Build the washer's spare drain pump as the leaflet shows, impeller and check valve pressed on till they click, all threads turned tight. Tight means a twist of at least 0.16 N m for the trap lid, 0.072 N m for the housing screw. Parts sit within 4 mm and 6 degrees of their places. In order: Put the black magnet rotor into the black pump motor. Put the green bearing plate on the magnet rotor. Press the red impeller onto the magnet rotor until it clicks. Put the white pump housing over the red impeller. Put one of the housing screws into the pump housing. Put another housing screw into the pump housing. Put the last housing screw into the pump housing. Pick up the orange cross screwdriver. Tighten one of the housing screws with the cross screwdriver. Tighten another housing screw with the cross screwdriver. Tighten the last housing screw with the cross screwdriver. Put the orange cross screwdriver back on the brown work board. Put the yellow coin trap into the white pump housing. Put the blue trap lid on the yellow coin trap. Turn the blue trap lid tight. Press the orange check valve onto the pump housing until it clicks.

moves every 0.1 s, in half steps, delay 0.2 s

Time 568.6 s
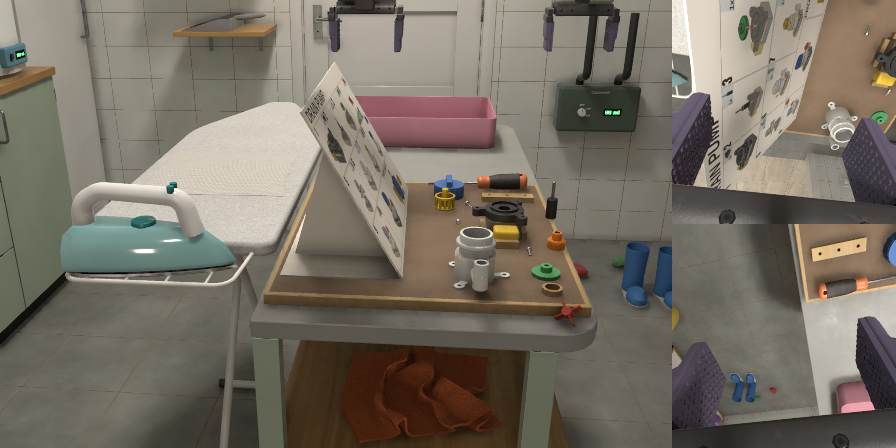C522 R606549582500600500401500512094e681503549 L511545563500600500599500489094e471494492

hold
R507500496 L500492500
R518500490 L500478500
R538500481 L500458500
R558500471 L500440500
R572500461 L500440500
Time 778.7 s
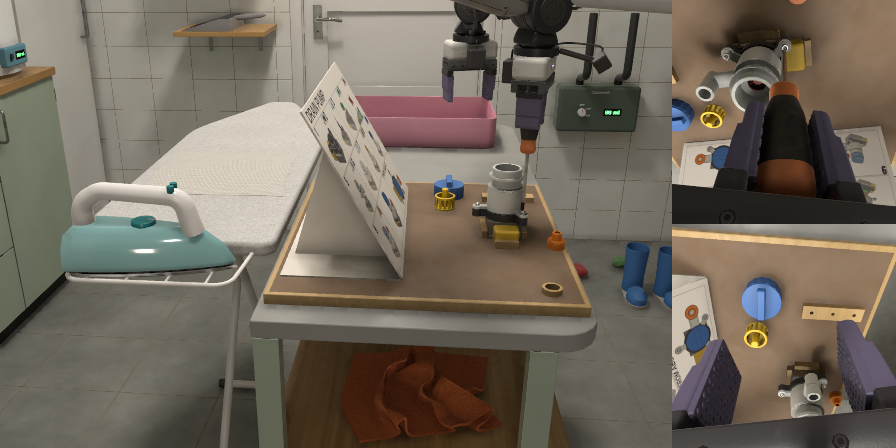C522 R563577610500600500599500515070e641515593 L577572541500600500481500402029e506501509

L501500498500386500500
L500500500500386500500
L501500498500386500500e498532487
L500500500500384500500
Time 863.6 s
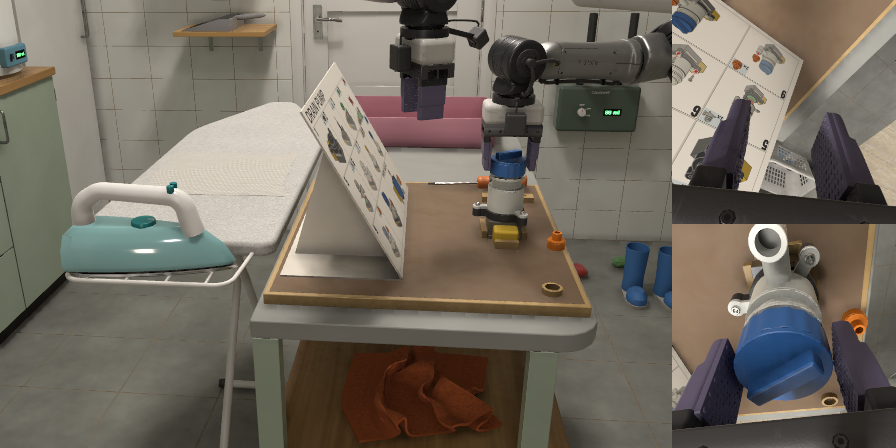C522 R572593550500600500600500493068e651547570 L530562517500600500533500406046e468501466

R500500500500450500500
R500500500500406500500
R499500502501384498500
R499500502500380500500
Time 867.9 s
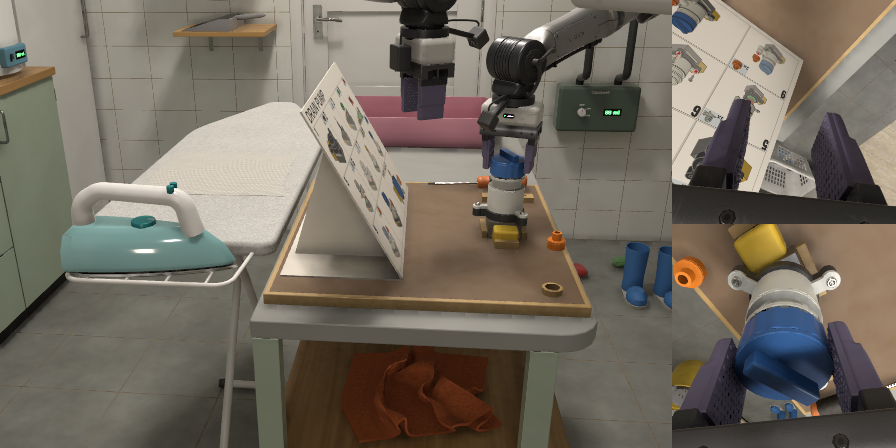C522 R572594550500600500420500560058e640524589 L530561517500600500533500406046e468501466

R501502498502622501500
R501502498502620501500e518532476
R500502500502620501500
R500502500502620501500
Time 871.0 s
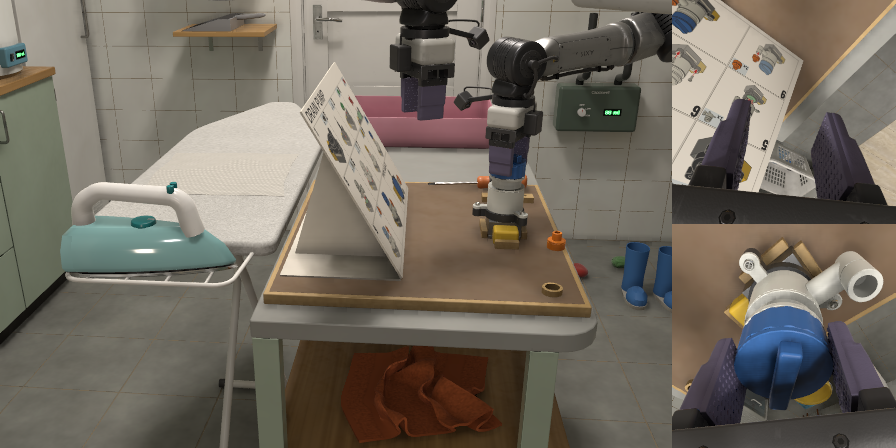C522 R572594550500600500555500583059e647538579 L530562517500600500533500406046e468501466

R500502500500586500500
R500502500500586500500e510524476
R500502500500582500500
R500502500500578500500
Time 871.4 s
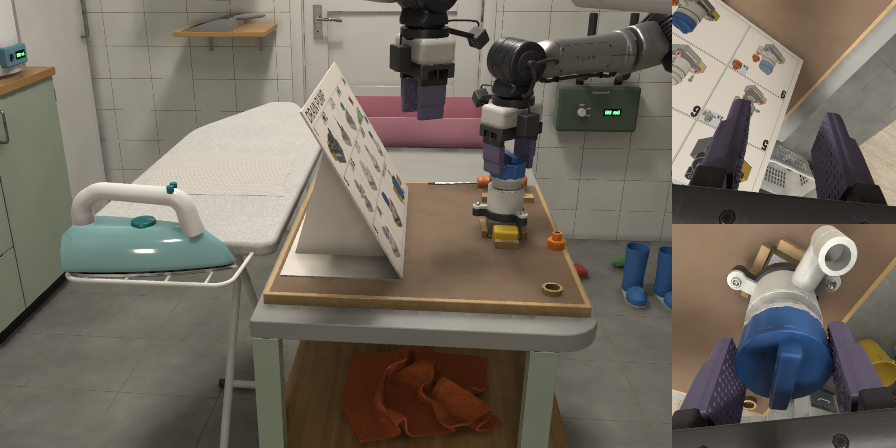C522 R572594550500600500592500540059e650543574 L530562517500600500533500406046e468501466

R500502500500576500500
R502500501502572501500
R502500501502546501500
R502500501500520500500
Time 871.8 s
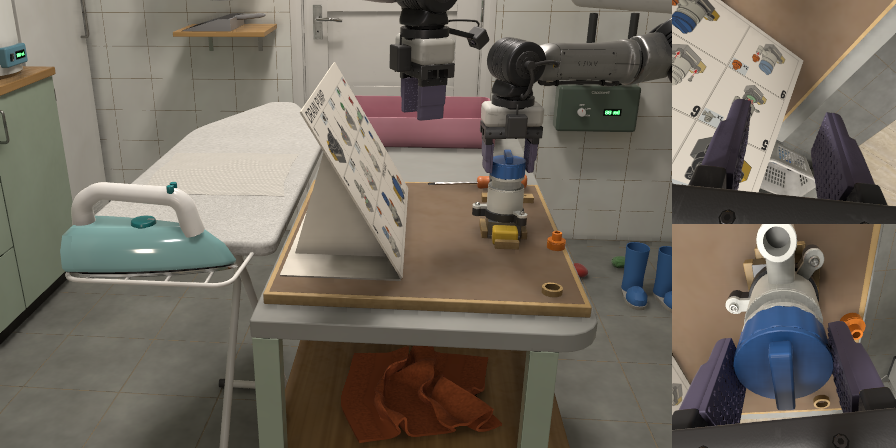C522 R572594550500600500600500493059e651547570 L530562517500600500533500406046e468501466

hold
hold
R502500501501502498512
hold
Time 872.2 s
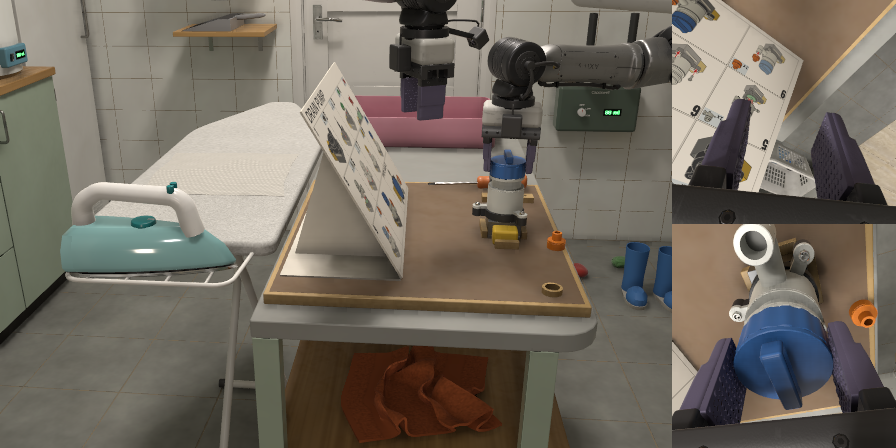C522 R572594550500600500598500479058e652549568 L530562517500600500533500406046e468501466

hold
hold
hold
R500500500500500500500
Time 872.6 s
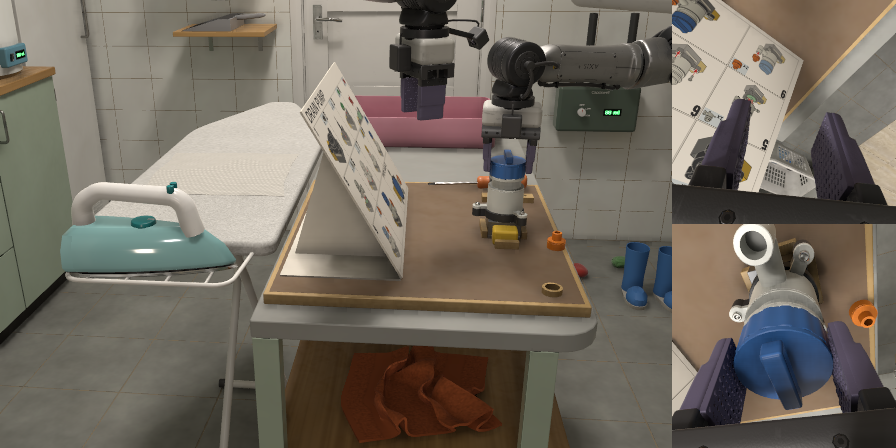C522 R572594550500600500598500479065e651549568 L530562517500600500533500406046e468501466

hold
R500490500
R500478500500500500519
R500460506
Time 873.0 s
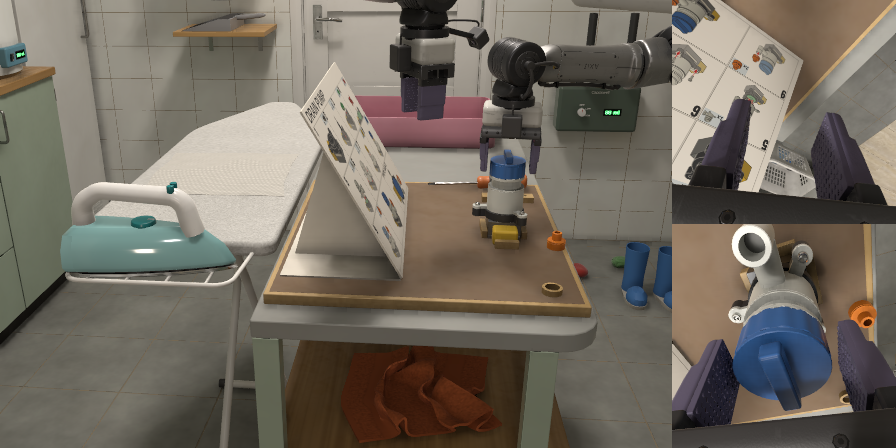C522 R572594550500600500598500479071e651549568 L530562517500600500533500406046e468501466

R501448511500498500500
R502452513
R502466513
R502482507
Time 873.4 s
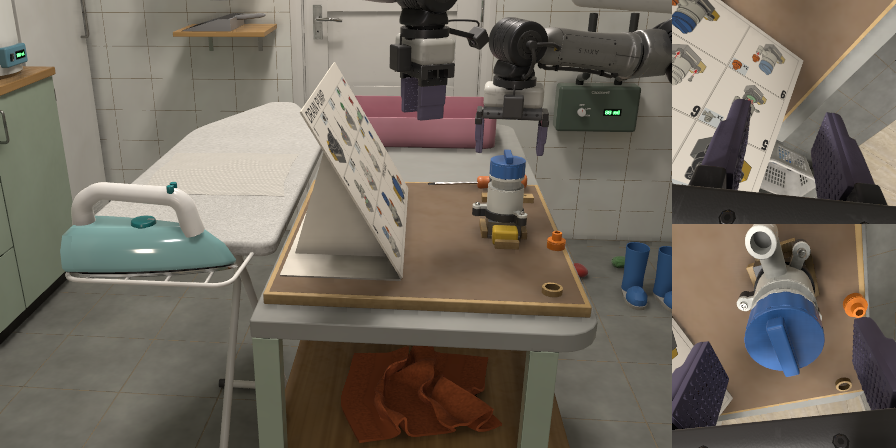C522 R572585551500600501598500480090e651547570 L530562517500600500533500406046e468501466

hold
hold
hold
R513500511499502502460
R531500522500502500460
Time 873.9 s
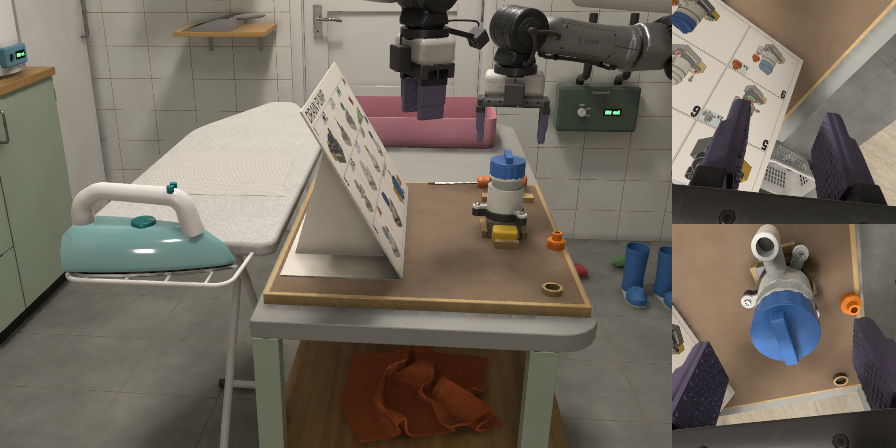C522 R572582553500600501598500480090e651545572 L530562517500600500533500406046e468501466

R558500535500504500460
R578500540500506500500e586460515
R595500526500508500461
R596502503500508500500
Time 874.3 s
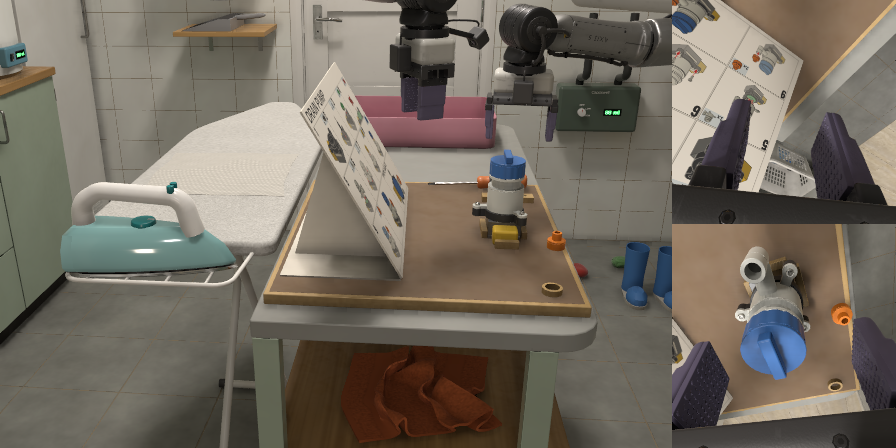C522 R581582558500600500597500477080e664540574 L530562517500600500533500406046e468501466

R577516468500508500500
R553532448500508500500
R516554436500510500500
R487574437498510499500
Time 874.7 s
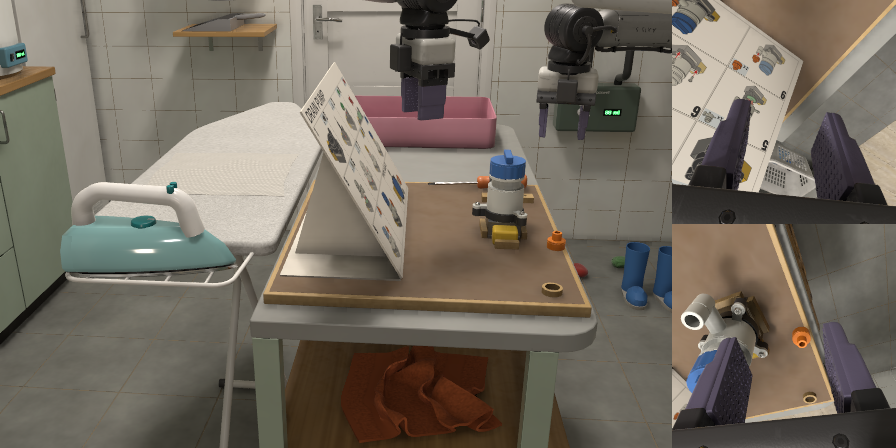C522 R599584556500600501596501471045e680535571 L531562517500600500533500406046e468501466

R467584439498508499500
R465580447500506500500
R473560460500504500500e467540471
R483538474500504500500e476524482
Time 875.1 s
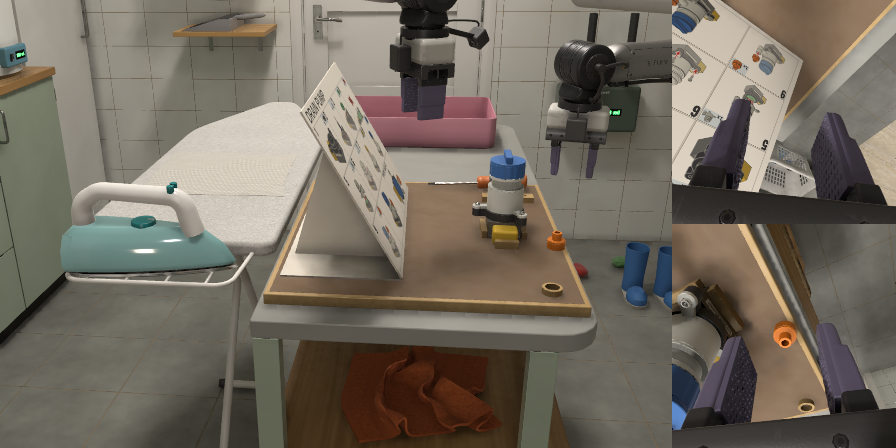C522 R596600543500600500594500465045e675547561 L530562517500600500533500406046e468501466

R491518489e488510492
hold
hold
hold
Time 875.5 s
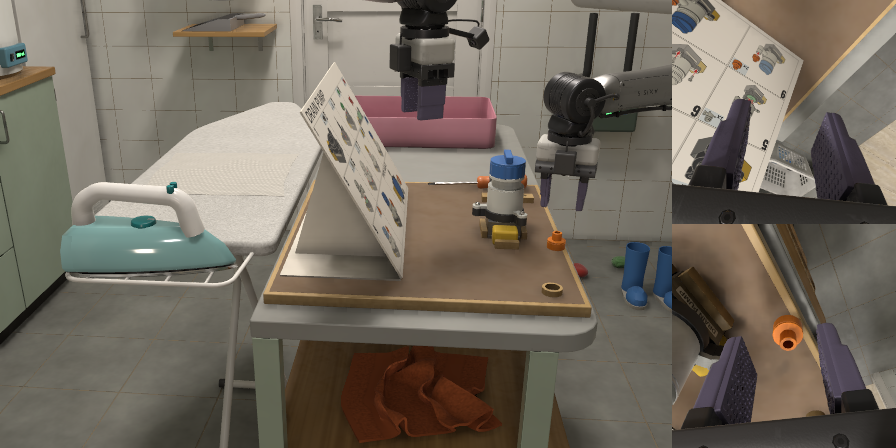C522 R593607538500600500593500463045e671550559 L530561517500600500533500406046e468501466

R497506497500500500481
R495516490
R492528480
R490536478
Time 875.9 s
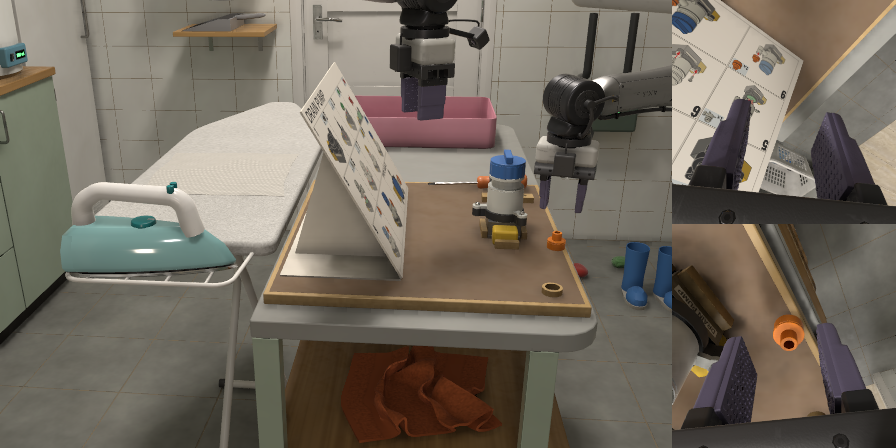C522 R592608537500600500593500463045e671551558 L530562517500600500533500406046e468501466

R490540480
R493540483
R497530491
R501518496
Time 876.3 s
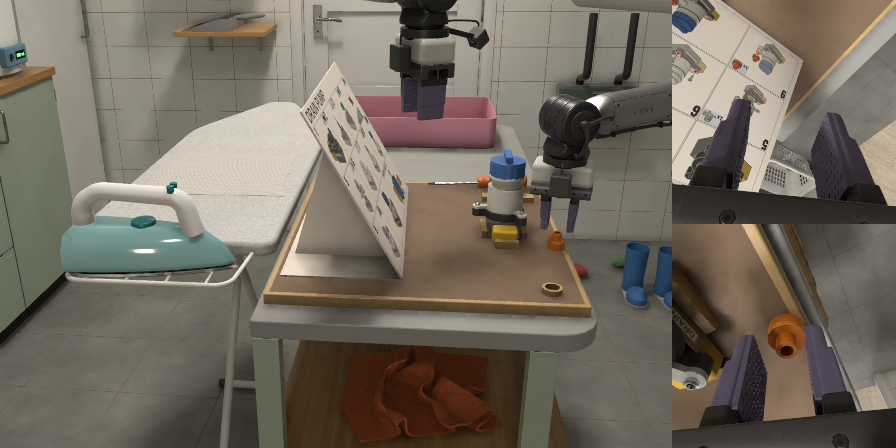C522 R590617533500600500593500463026e668555554 L530562517500600500533500406046e468501466

R500508500
hold
hold
R499500502500500500473
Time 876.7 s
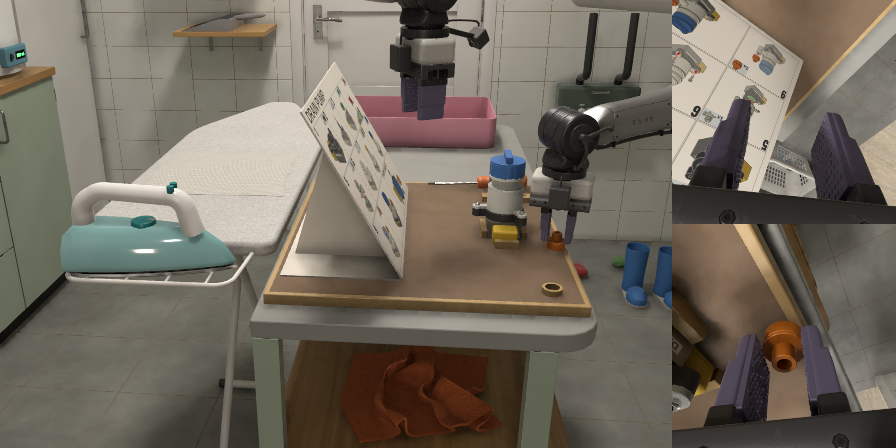C522 R590619532500600500593500463026e668556553 L530562517500600500533500406046e468501466

hold
hold
hold
hold
hold
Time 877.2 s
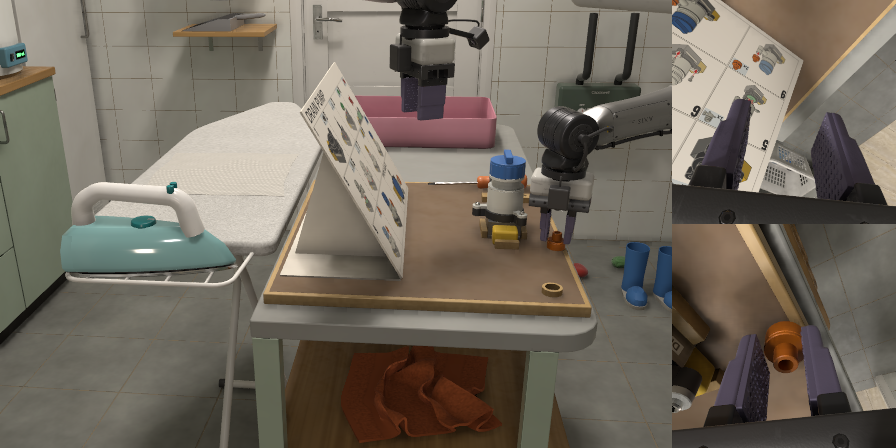C522 R590619533500600500593500463021e668556553 L530562517500600500533500406046e468501466

hold
hold
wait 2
R502490501500498500500
R503476503500494500500
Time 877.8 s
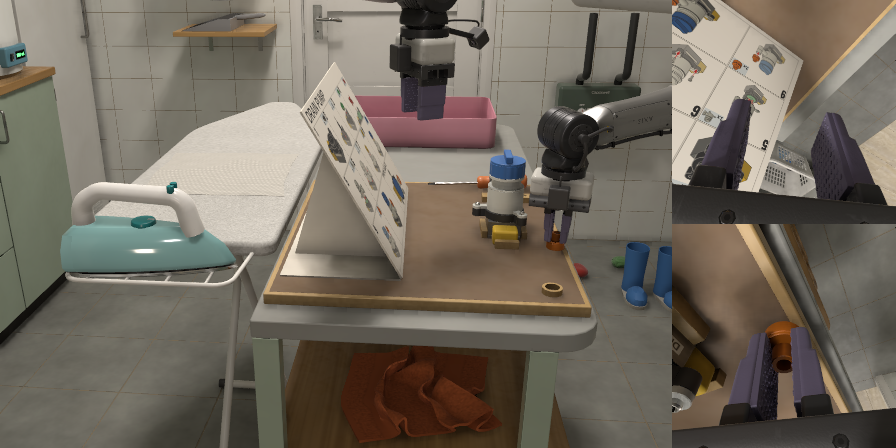C522 R590619533500600500593500463014e668556553 L530562517500600500533500406046e468501466

R510460516500482500500
R518446529500466500500
R530436545500446500500
R535434553500434500500
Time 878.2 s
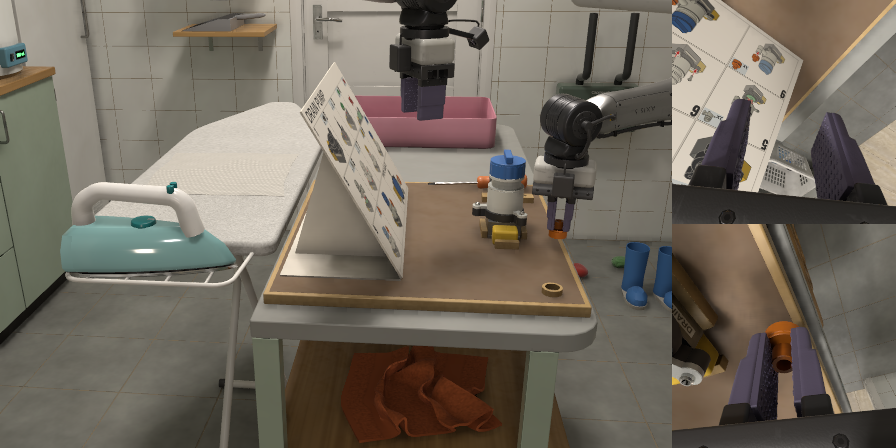C522 R592613535500600500596500472014e669554556 L530562517500600500533500406046e468501466

R537434560501428498500e530422570
R532438563501424498500
R516450568498424499500
R496466570498424499500
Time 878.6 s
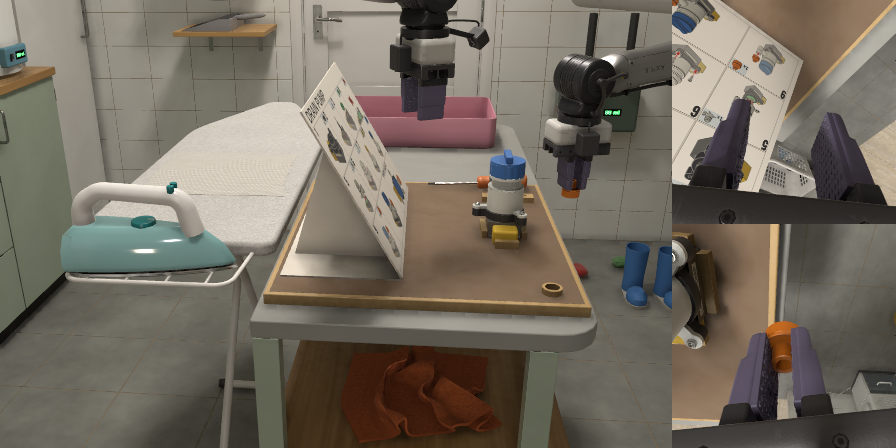C522 R600597548500600501596500529014e676536573 L530562517500600500533500406046e468501466

R470480568500424500500
R445490560500424500500
R424492541500426500500
R413490523500426500500
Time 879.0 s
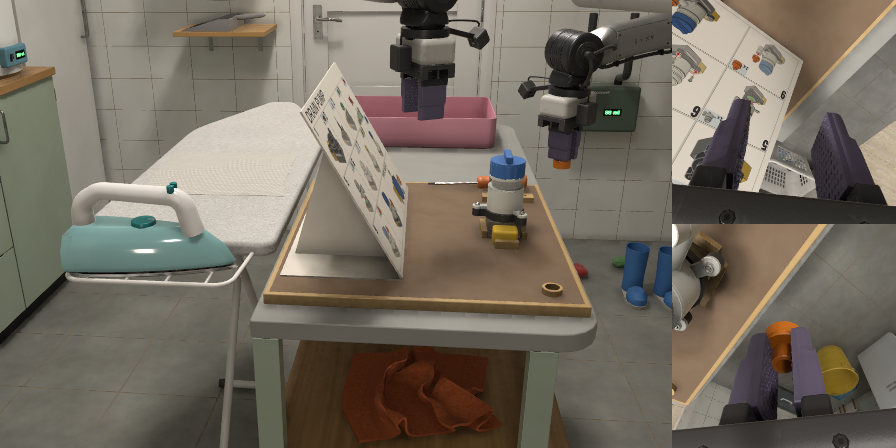C522 R594592563500600500565500576014e672528581 L531562517500600500533500406046e468501466

R415492509502432501500
R427498504502442501500
R451502501500462500500
R475504500500480500500
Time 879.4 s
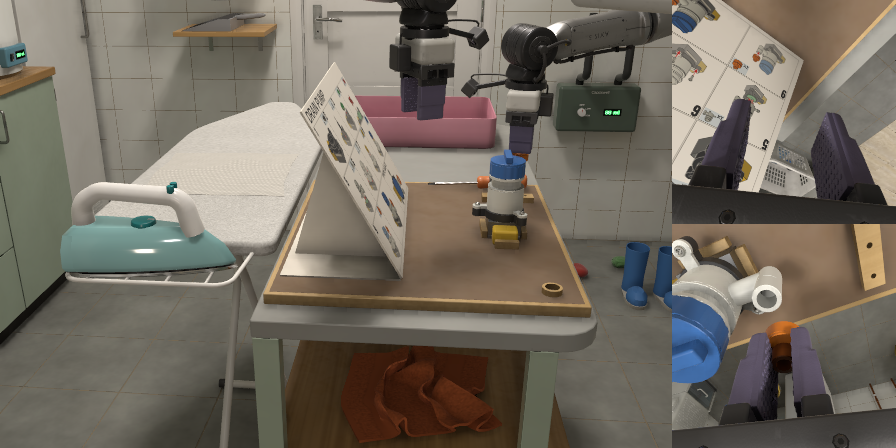C522 R577591566500600500521500598014e655529584 L530562517500600500533500406046e468501466

R489504501500492500500
hold
R500500500500500500500
hold
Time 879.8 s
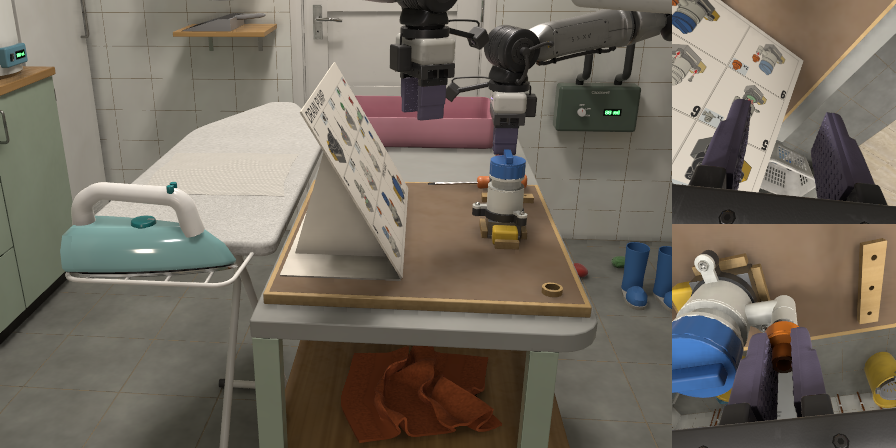C522 R573591566500600500512500599014e651530585 L530562517500600500533500406046e468501466

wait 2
R502504501
R502508501
R504510499e501496503
R504510499
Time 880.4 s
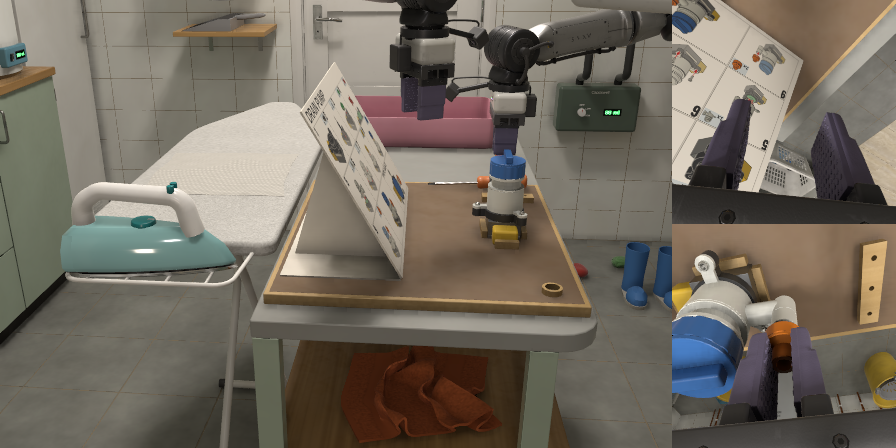C522 R573592566500600500512500599014e651530584 L530562517500600500533500406046e468501466

R502510501
R500512500
R501512498
R500512500
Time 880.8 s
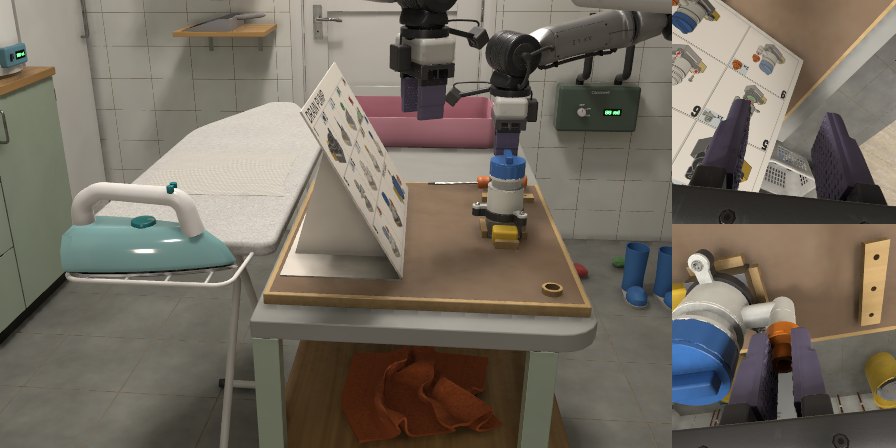C522 R574594566500600500512500599014e651530584 L530562517500600500533500406046e468501466

R500512500500500500500
R501500498
hold
hold
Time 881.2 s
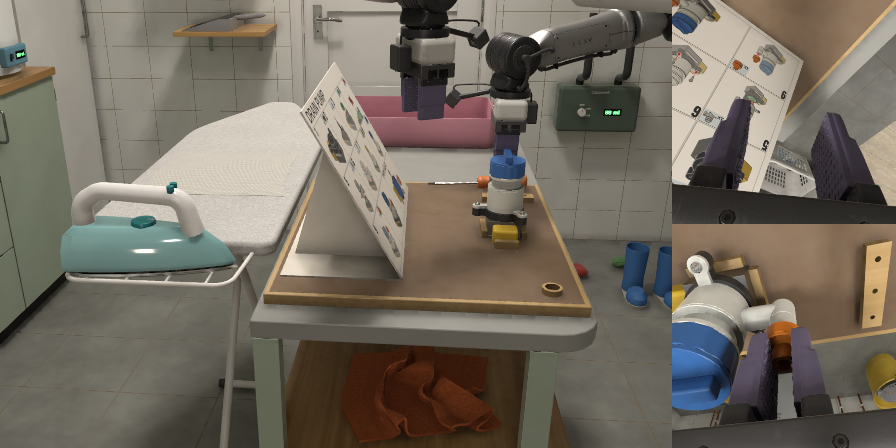C522 R574594566500600500511500599014e652530584 L531562517500600500533500406046e468501466

hold
hold
hold
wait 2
R498498499
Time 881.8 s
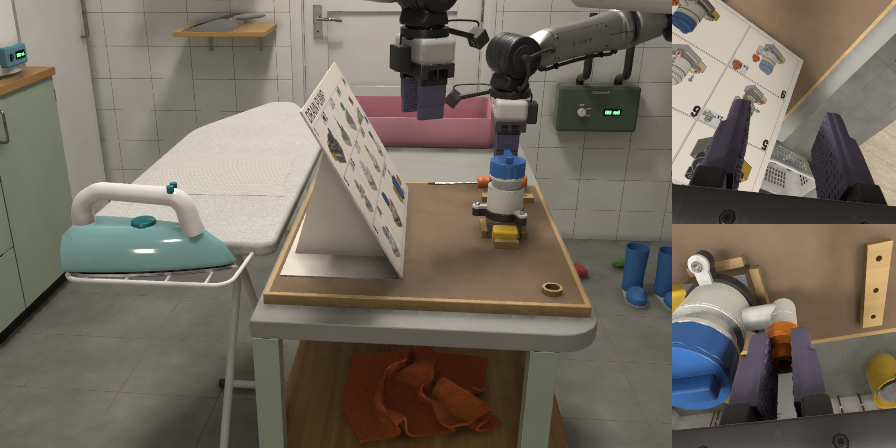C522 R574594566500600500511500599014e651530584 L530562517500600500533500406046e468501466

hold
R498502499
R500506500
R500510500
R500508500
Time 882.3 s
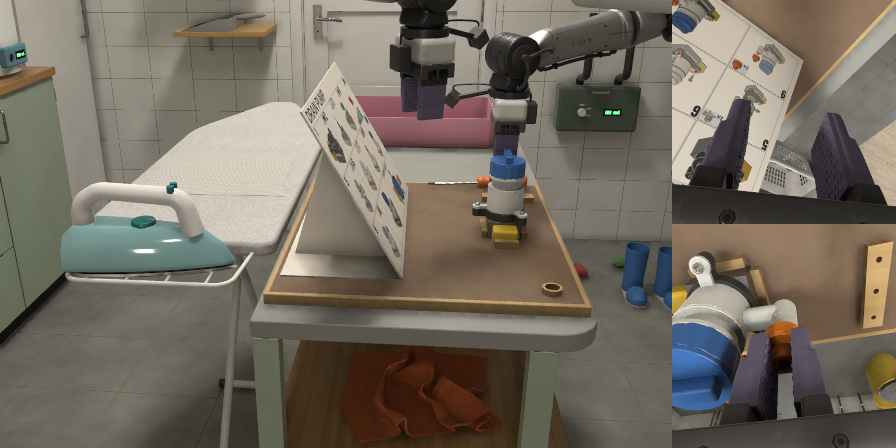C522 R574595566500600500511500599014e651530584 L530562517500600500533500406046e468501466

R500506500
hold
hold
R500510500497500501500
R501518498
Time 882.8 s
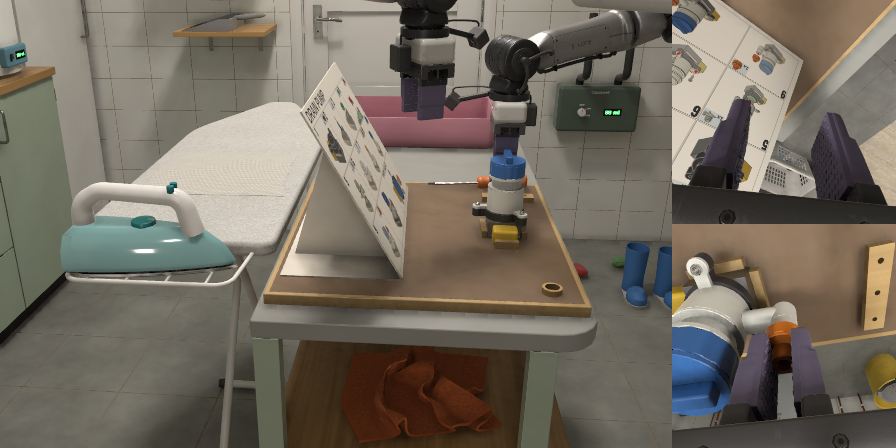C522 R574595566500600500511500599014e651531584 L530562517500600500533500406046e468501466

R501520498497500501500
R499524496
R500528494496500501500
R500526494
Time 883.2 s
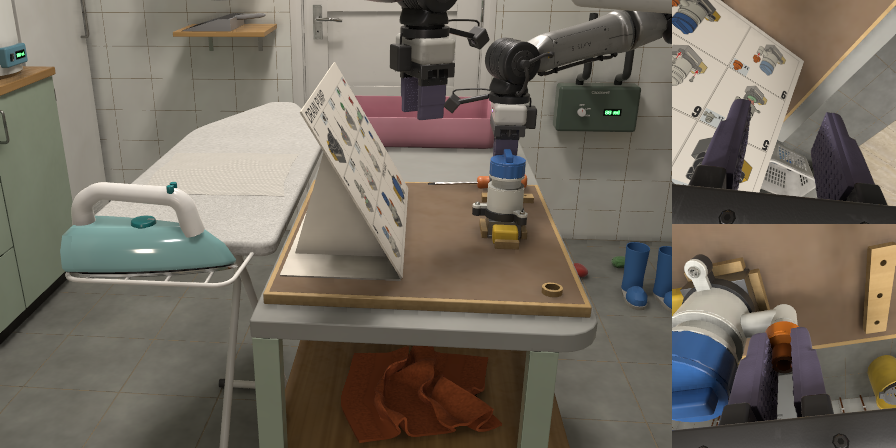C522 R574597566499600499512501599014e651531584 L531562517500600500533500406046e468501466

R501528492
hold
hold
R501520492
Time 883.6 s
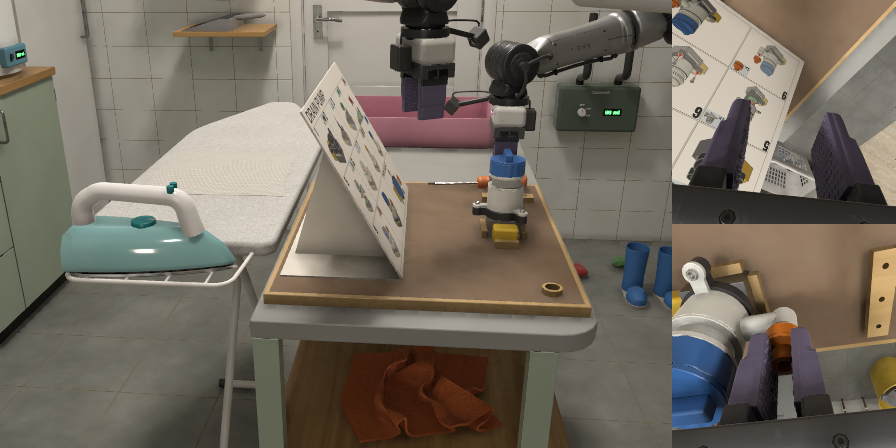C522 R574598567499600497511503599014e651531583 L531562518500600500533500406046e468501466

R500514494
R501506496
R500502500500500500510
R500500500498500499508
hold
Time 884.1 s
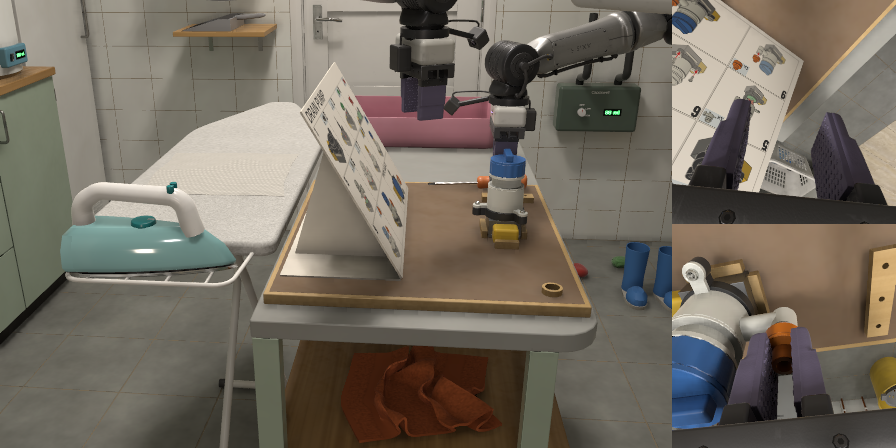C522 R574598566499600497511503599014e652531584 L530562517500600500533500406046e468501466

hold
R499502502500500500500
R499502502
R500500500
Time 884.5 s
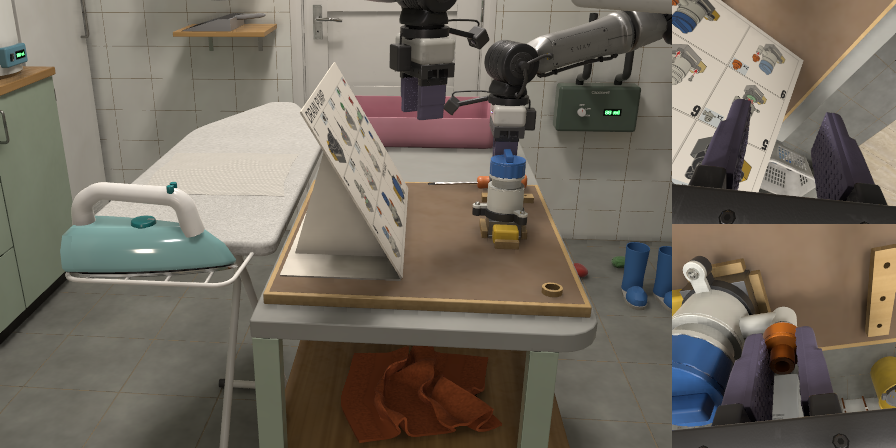C522 R574598566499600497511503599022e652531584 L530561517500600500533500406046e468501466

R500492500
R501480503500500500540
R499462508500500500540
R498446514500500500540
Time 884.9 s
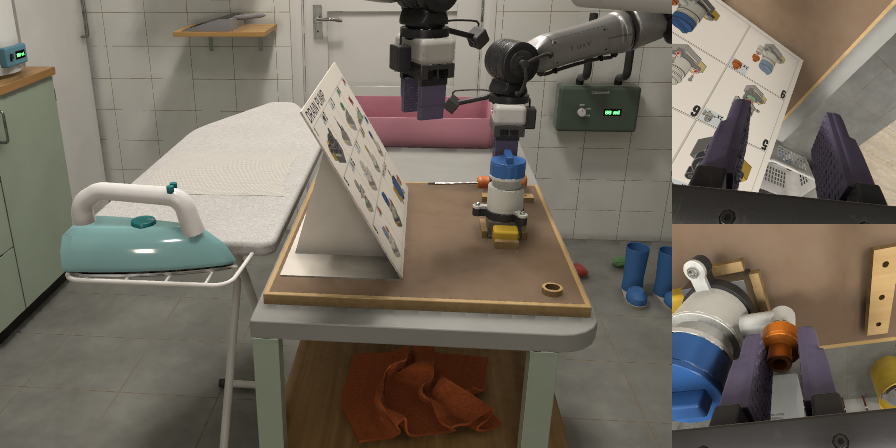C522 R574596567499600497511503599022e652530584 L530562517500600500533500406046e468501466

R495436522500500500540
R495432530500500500540
R493430534500500500540
R494434532500500500540
